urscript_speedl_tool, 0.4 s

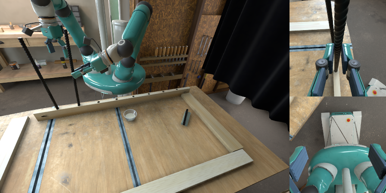R -403 260 629, 0 100 0, -90 0 43, 96. L -275 283 497, -88 43 -22, -24 1 97, 12. Camera 514, 4 62 79, 100 -6 0

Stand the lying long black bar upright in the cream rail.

speedl(in_tool([0.000, 0.000, 0.000, 0.00, 0.00, 0.00]), a=5) # right
rq_move(0) # right
speedl(in_tool([0.017, -0.005, 0.029, -0.02, -0.16, -0.01]), a=5) # left
rq_move(255) # left
